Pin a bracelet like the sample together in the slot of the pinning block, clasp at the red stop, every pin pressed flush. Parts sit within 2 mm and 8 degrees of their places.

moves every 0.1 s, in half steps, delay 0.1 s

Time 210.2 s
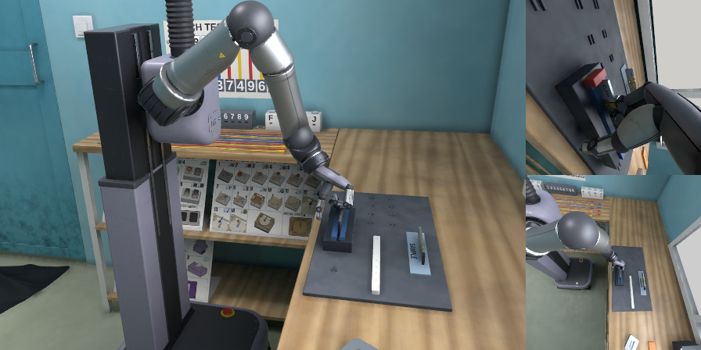C521 R538621499492591459597498477018t519499605i516524566m505537562r492534555e493516495

R497480503i500504508
R498480510i500504509
R502486519i500505508
R500498520i500500499
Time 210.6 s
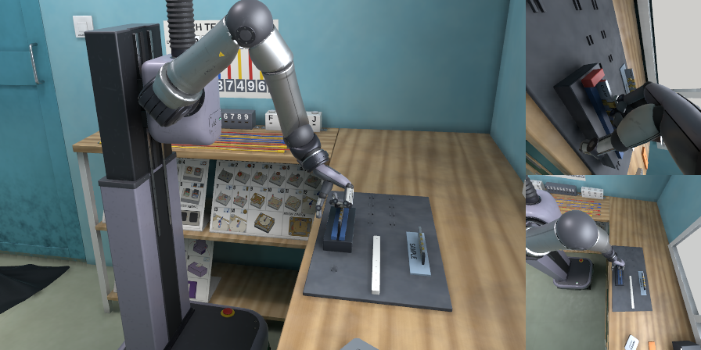C521 R538619500490591459597500477020t519499605i516528574m505537562r492534555e492513496

R501506512i500498496
R503520503i500497495
R503530499i500498497
R502526501i500499498
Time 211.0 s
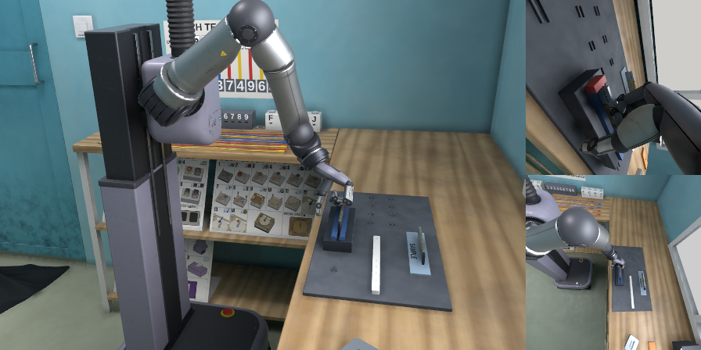C521 R538620501491591459597499477020t518499605i516526570m505537562r492534555e494515497

hold
R498520499i500503505
Ri501504508
Ri501504509
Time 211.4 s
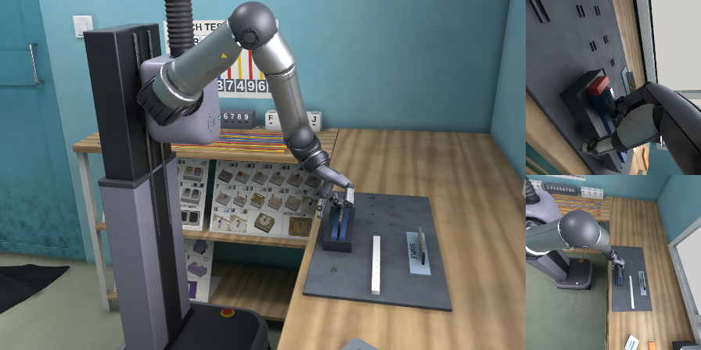C521 R539621501492591459597498476018t519499605i516524566m505537562r492534555e494516497

Ri500504509
R498518499i499505509
R498502499
R500478500
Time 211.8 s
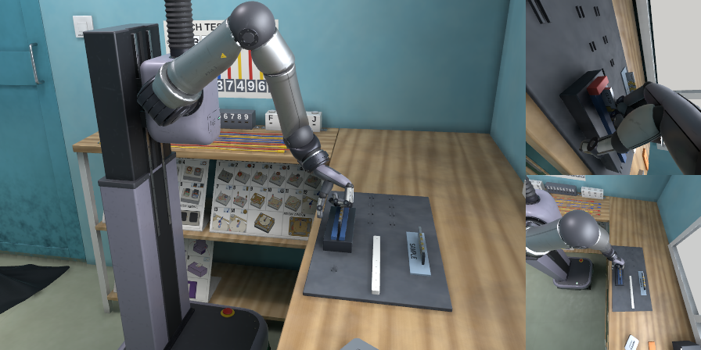C521 R539620501492591459597498477019t519499605i516525569m505537562r492534555e494515496

R502460496i500505507
R505444489i501504503
R501450478i501499497
R501466465i501497495
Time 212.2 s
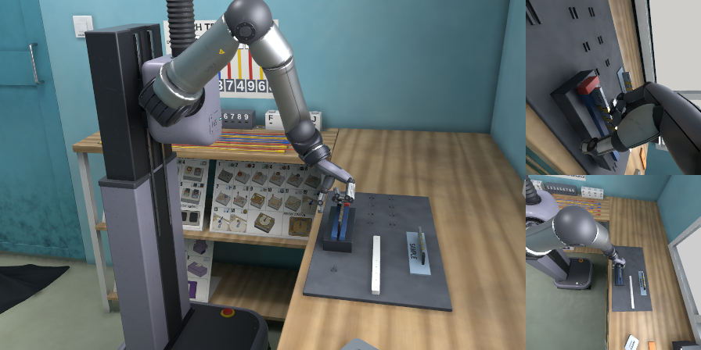C521 R539615500490591459597500477021t519499605i516530575m505537562r492534555e489510496

R502482461i500497495
R502492466
R502496477
hold
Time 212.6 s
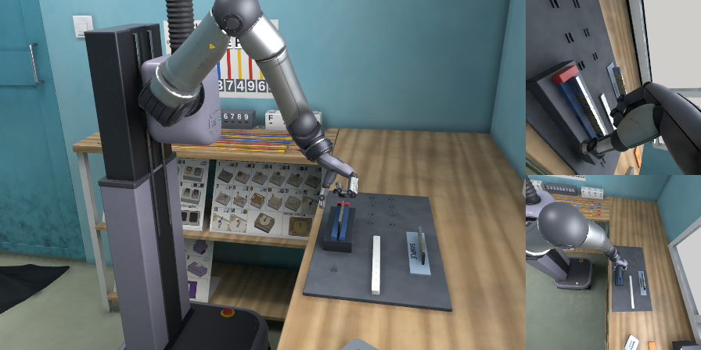C521 R539612495490591459597500477020t518499605i516527570m505537562r492534555e486509494

hold
hold
hold
R497500492t494505500i501507521
R495500482t494510500i496528536
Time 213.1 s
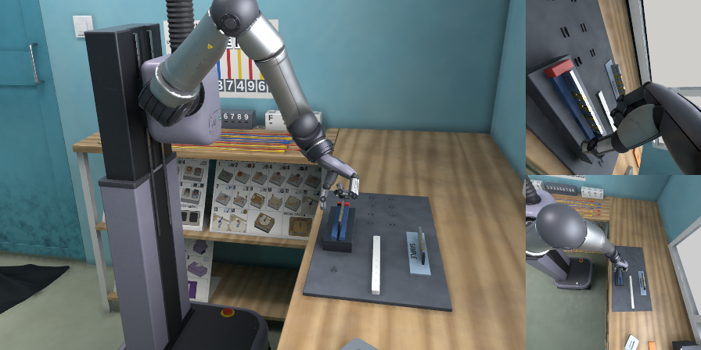C521 R539612493490591459597500477019t518500605i517527571m505537562r492534555e485509493

R492500474t495510500i495528530
R492500470i496519513
R492500470t500505500i499505502
R492502470t500504499
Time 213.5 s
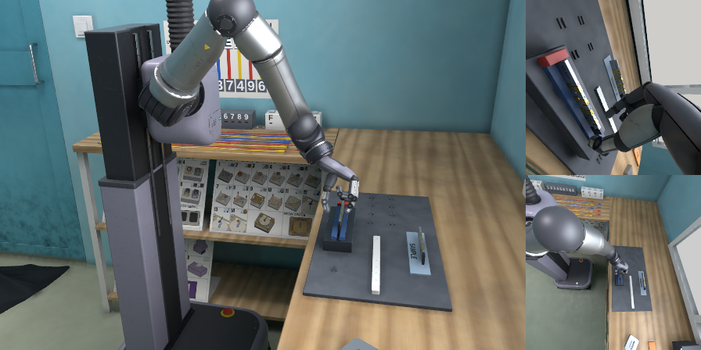C521 R538612489490591459597500477022t512510605i513553605m505537562r492534555e483509490

R491502472t500506500
R492502474t500511500
R495500482t500505500i500499500
Rt501505499i501494499m500500499
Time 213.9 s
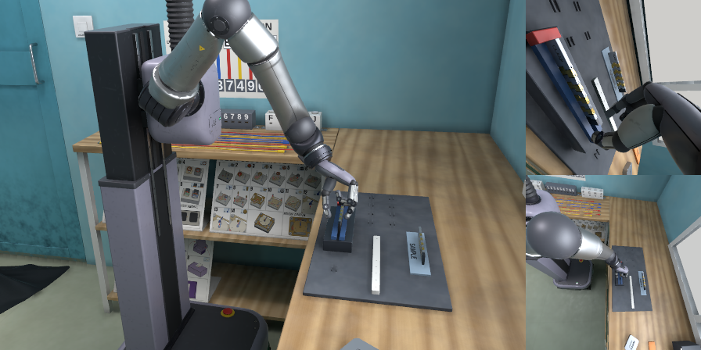C521 R537612484490591459597500477013t512519605i513553605m505537562r492534555e481509488

Rt500504500i500500499m500499500
Rt500504499i500498499
Rt501509498i501495498m500500499r500500498
Rt501512496i502489496m500500497
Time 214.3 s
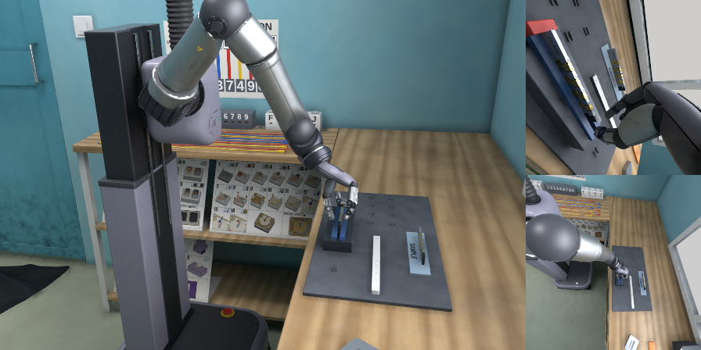C521 R537612484490591459597500477007t513524604i513550604m505536562r492534555e481509487

Rt504503501i501501501r500500498
Rt504499502i501504501
Ri500505502
Ri501503501
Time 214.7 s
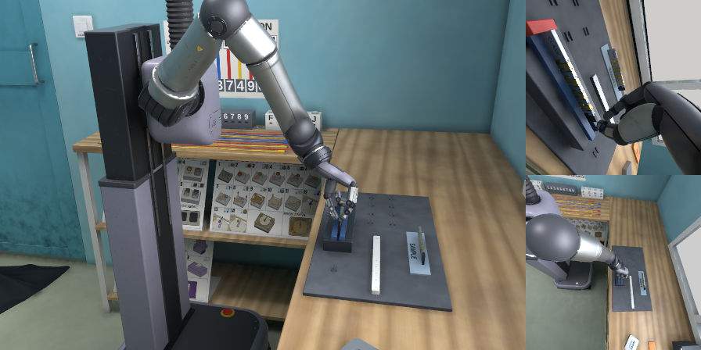C521 R537612484490591459597500477001t517529604i515548604m506536559r492534553e481509487

Ri501501501
Ri501501501
Ri501500500
Ri501500500
Ri501500500
Ri501500500
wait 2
R499504502
R501510503
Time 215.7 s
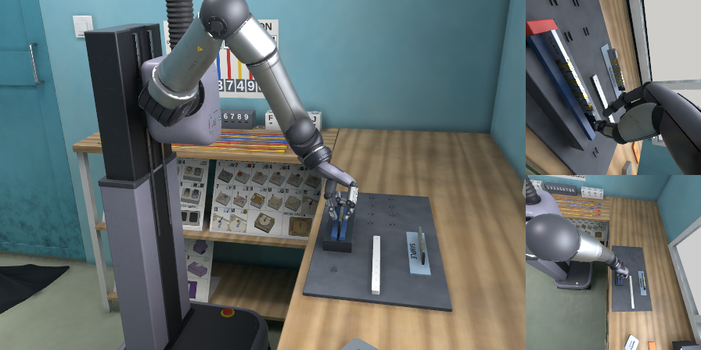C521 R537612484490591459597500477002t517528605i517550605m505536559r492534553e481509487

R501514503
R501516503
R499514502
R499510502
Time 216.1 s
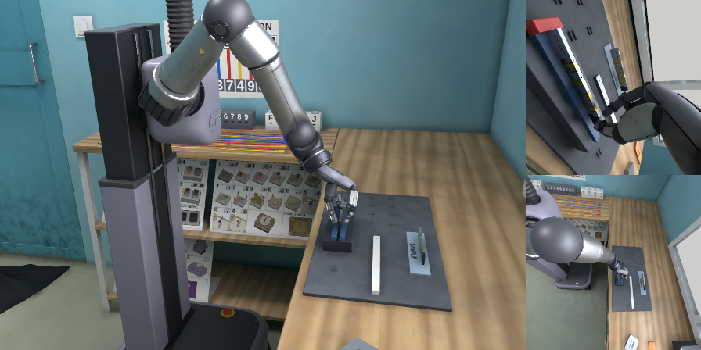C521 R537615484490591459597500477002t517528605i517550605m505536559r492534553e483511487

R499506502
hold
hold
hold
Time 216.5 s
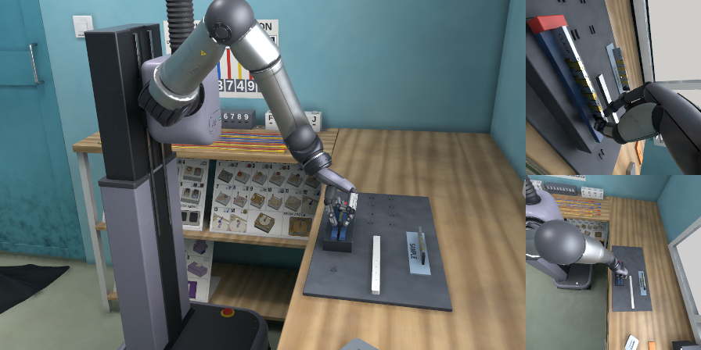C521 R537616484490591459597500477002t517528605i517550605m505536559r492534553e483512487

Rt500504500i500497500
hold
hold
Ri500497500
Rt500502500
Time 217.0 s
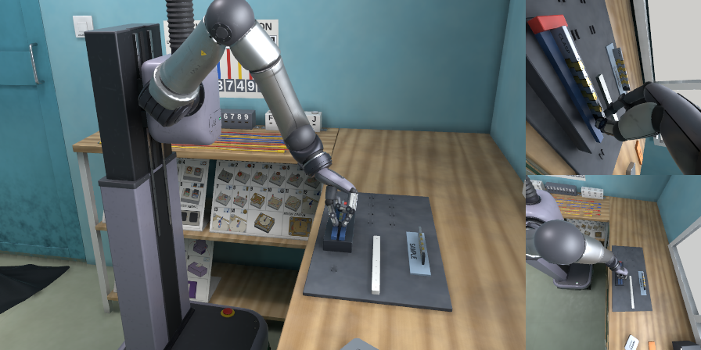C521 R537616484490591459597500477000t517531605i517547605m505536559r492534553e483512487

Rt500503500i501497500
Rt501505500i501497500
Rt501506499i500496499
Ri499497499
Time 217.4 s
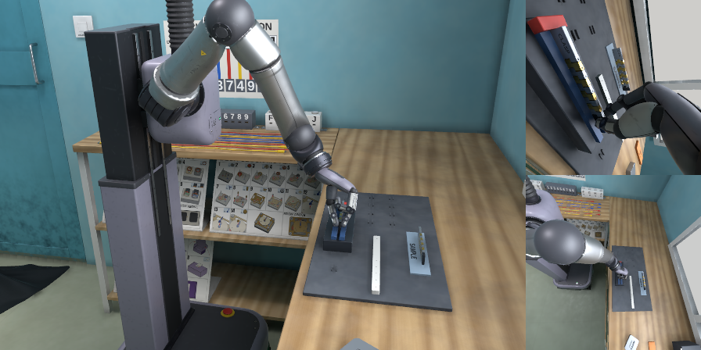C521 R537616484490591459597500477000t518532605i519546606m505536559r492534553e483512487

Rt501503499i499501500
Rt500500499i499503500
hold
Ri500497499
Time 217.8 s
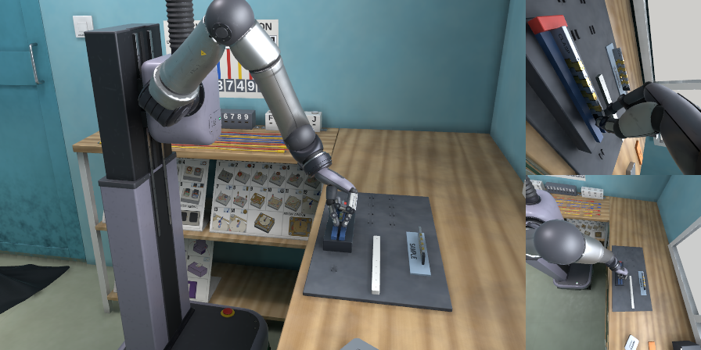C521 R537616484490591459597500477000t518533605i517549606m505536559r492534553e483512487

Rt499499500i500495499
Ri500496499
R498498499t501500500i500496498
R496498498t501502500
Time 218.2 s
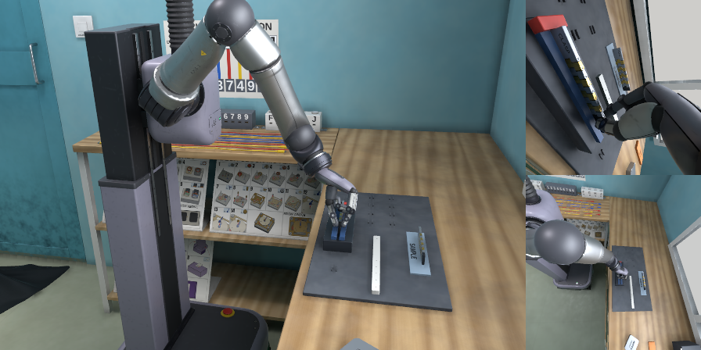C521 R537616484490591459597500477000t517531605i518546605m505536559r492534553e483512487

R496498498t501504500
R496498498t501506499i500498500
Rt501507498i500497500
R498500499t501505498
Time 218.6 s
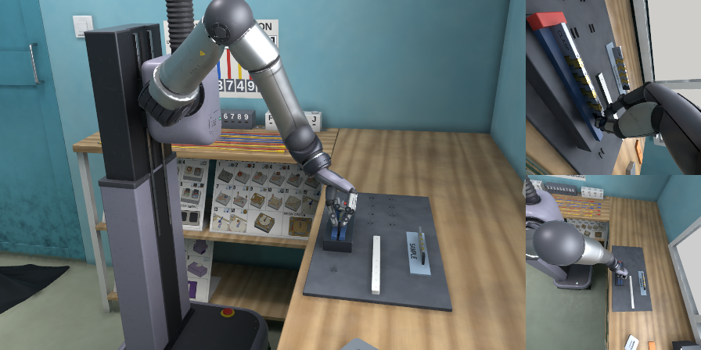C521 R536616483490591459597500477000t518532605i518547606m505536559r492534553e483512486

hold
hold
hold
Rt502495500i500502500
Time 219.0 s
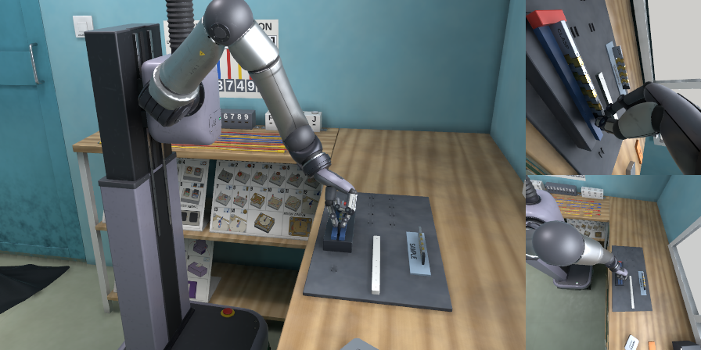C521 R536616483490591459597500477000t519533605i518546606m505536559r492534553e483512486

Rt503496499i500503500
Rt504497499
Rt500497500
Rt498498501
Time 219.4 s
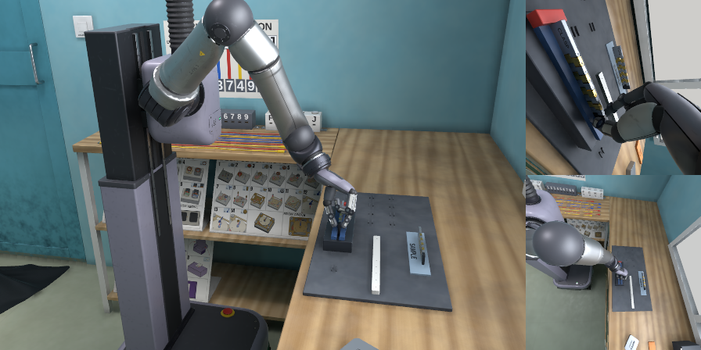C521 R536616483490591459597500477002t522528604i518549606m505536559r492534553e483512486

Rt496499501
Ri500501500
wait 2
R499486502t494493499i495507499m500500503r500500503
R499470502t494485499i495515499
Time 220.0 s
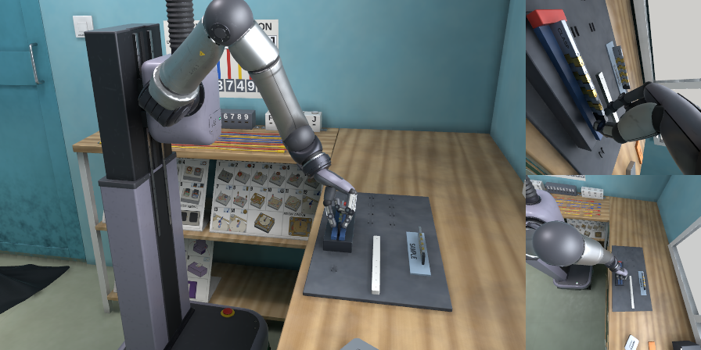C521 R536616483490591459597500477003t518527605i518550606m505536559r492534553e483512486

R497448503t496478500i497523500r500500502
R495428506t499482500i498519500e458446529
R491418509
R490418513
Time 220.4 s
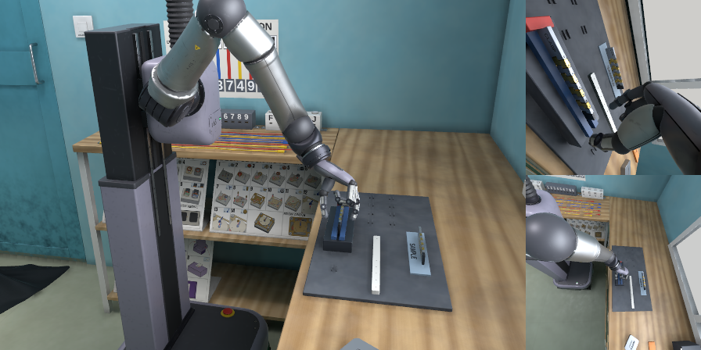C521 R536608483490591459597500477036t513506605i513574606m505536562r492534555e477505489

R490430513t500498500
R491446509
R495466506
hold
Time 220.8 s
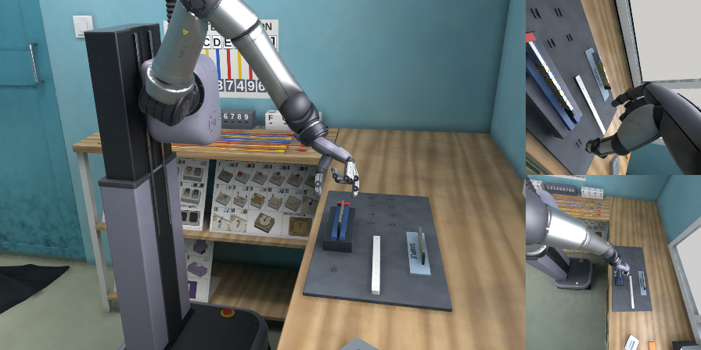C521 R534597485491591459597500477040t513503605i513575605m505536562r492534555e470498494

hold
hold
hold
hold
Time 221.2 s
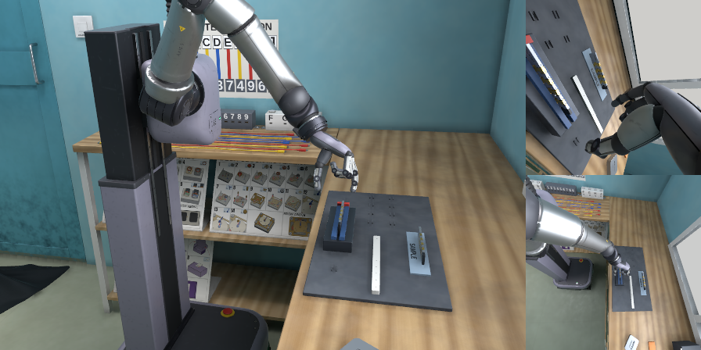C521 R534596485490591459597500477040t513503605i513575605m505536562r492534555e469498494

R499498502
hold
hold
hold
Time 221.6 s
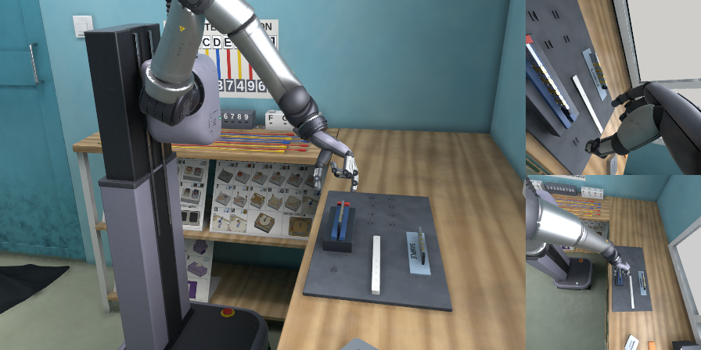C521 R534596485490591459597500477040t513503605i513575605m505536562r492534555e469498494

hold
hold
hold
hold
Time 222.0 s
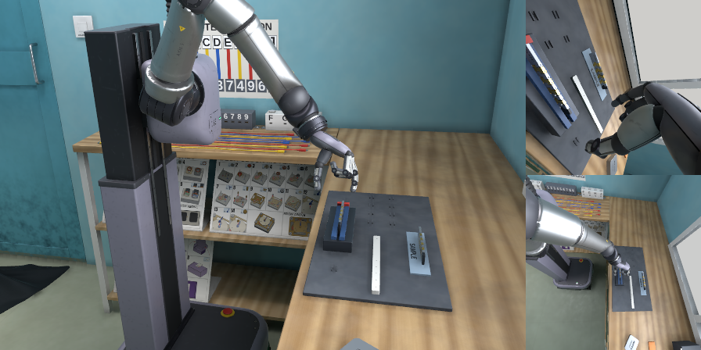C521 R534596485490591459597500477040t513503605i513575605m505536562r492534555e469498494

done
